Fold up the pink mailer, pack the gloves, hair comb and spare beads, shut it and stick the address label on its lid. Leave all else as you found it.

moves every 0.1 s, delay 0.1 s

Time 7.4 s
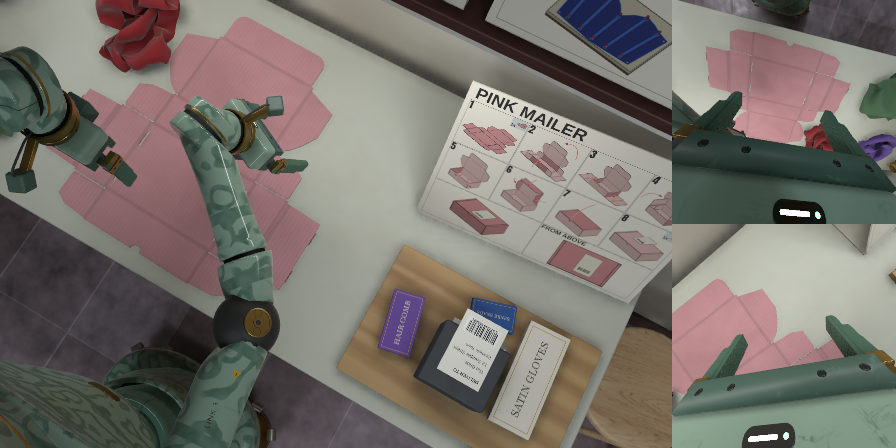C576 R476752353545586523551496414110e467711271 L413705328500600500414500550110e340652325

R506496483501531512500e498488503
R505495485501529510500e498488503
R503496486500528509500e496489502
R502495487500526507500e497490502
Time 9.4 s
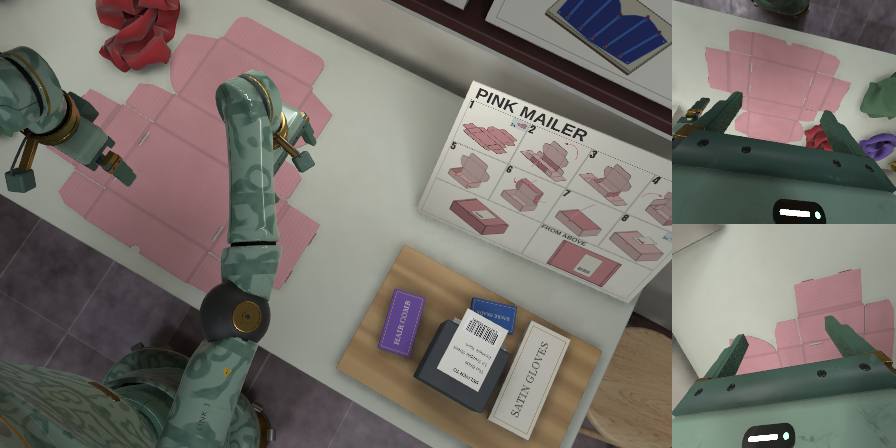C576 R480748338519597489449500414093e464700273 L412706329499600500416500554096e339654326

R499509500500500500460 L484525530499519503460
R500509499500500500460 L486525529500520504460
R500509499500500500470 L487524529500520504470
R500509500 L488524530500519503500
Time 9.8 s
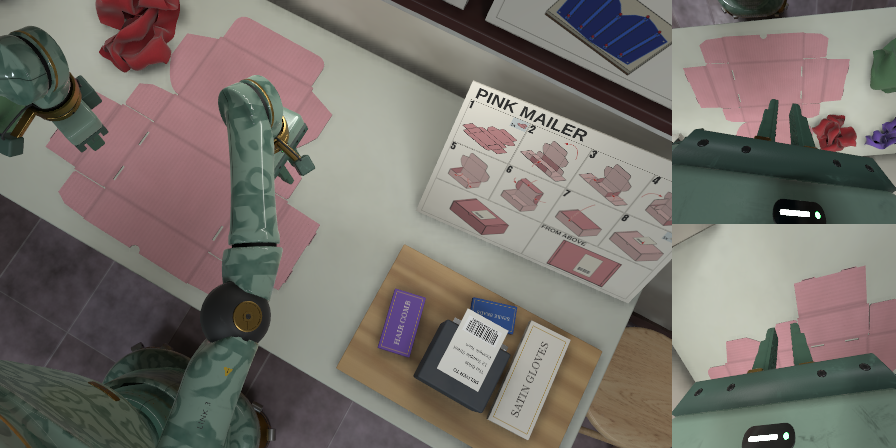C576 R479752338519597488449500414019e464702273 L405717341495600499434498575015e336664332

R500509500 L489524531500519503500
R500509499 L490525531500520503500
R500509499 L491524531500520503500
R500509499 L491524531500519503500
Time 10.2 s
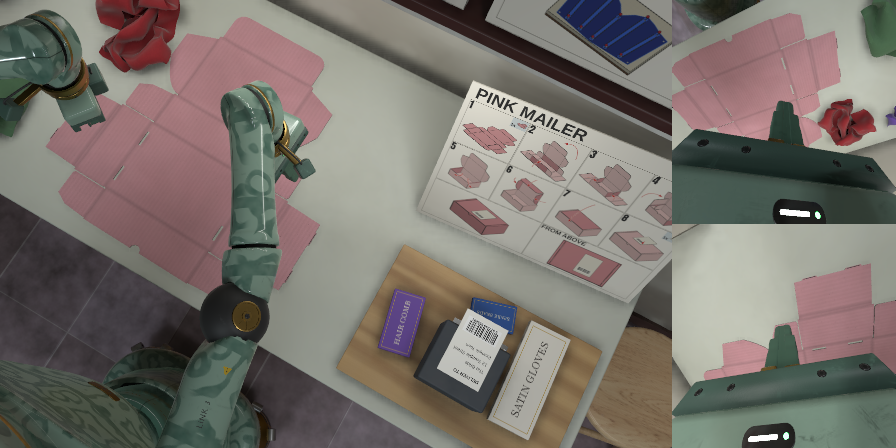C576 R479756338519597488449500414000e464704273 L401727355490600500459496591000e335675336

R500509500 L492525531500519503500
R500509500 L492526531500519503500
R500509500 L493526530500519503500
R499509499 L494527530500520503500
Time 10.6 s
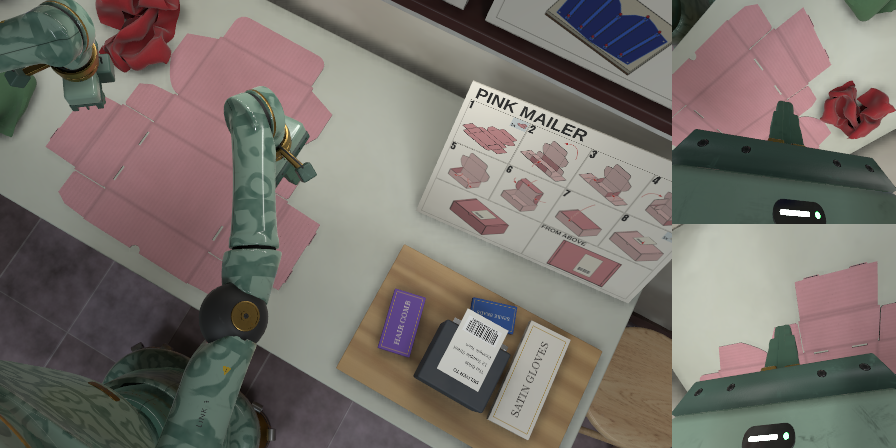C576 R480760338519597488449500414000e463706273 L397738368486599502486496599000e338685338

R500509499 L494528529500520503500
R500509500 L493529527500520503500
R500509500 L493529525500519503500
R499509499 L493531524500519502500
